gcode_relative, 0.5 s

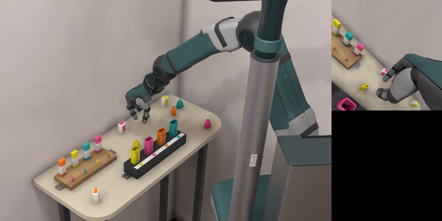R 475 371 120, -2 -10 -99, 69 71 -9, 10, tips 15 28 124, 16 64 125, 7 43 74. Base. Camera -905 455 1083, 82 -10 -56, -10 -99 3

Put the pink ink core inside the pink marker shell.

G91 G1 X-24.4 Y109.0 Z-8.5 A7.4 B2.0 C-0.8 S11.7
M100 (thumb) 0.1 -0.5 1.3
M100 (index) -0.9 2.4 0.5
